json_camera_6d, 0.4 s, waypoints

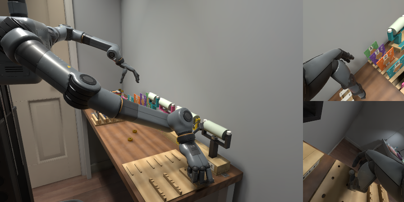R 159 278 679, -1 96 29, 38 28 -88, 14, tips 17 26 108, 26 67 109, 6 44 75, -13 40 66. L -155 -139 1373, -2 96 29, -95 7 -30, 96, tips 17 13 122, 29 -106 123, 6 -107 125, -18 -107 121. Base. Camera 476, 2 -96 -29
{"right": {"position": [0.159, 0.278, 0.679], "rotation": [0.926, -0.100, 0.364, 0.377, 0.276, -0.884], "gripper": 0.014, "thumb": [0.017, 0.026, 0.108], "index": [0.026, 0.067, 0.109], "middle": [0.006, 0.044, 0.075], "ring": [-0.013, 0.040, 0.066]}, "left": {"position": [-0.155, -0.139, 1.373], "rotation": [0.305, 0.278, -0.911, -0.952, 0.072, -0.297], "gripper": 0.096, "thumb": [0.017, 0.013, 0.122], "index": [0.029, -0.106, 0.123], "middle": [0.006, -0.107, 0.125], "ring": [-0.018, -0.107, 0.121]}, "base": [0.000, 0.000, 0.000]}

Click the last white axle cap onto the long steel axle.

{"right": {"position": [0.160, 0.283, 0.680], "rotation": [0.925, -0.105, 0.366, 0.381, 0.271, -0.884], "gripper": 0.014, "thumb": [0.017, 0.025, 0.107], "index": [0.026, 0.068, 0.109], "middle": [0.006, 0.044, 0.074], "ring": [-0.013, 0.041, 0.066]}, "left": {"position": [-0.155, -0.139, 1.373], "rotation": [0.301, 0.279, -0.912, -0.954, 0.072, -0.292], "gripper": 0.096, "thumb": [0.017, 0.013, 0.122], "index": [0.029, -0.106, 0.123], "middle": [0.006, -0.107, 0.125], "ring": [-0.018, -0.107, 0.121]}, "base": [0.000, 0.000, 0.000]}
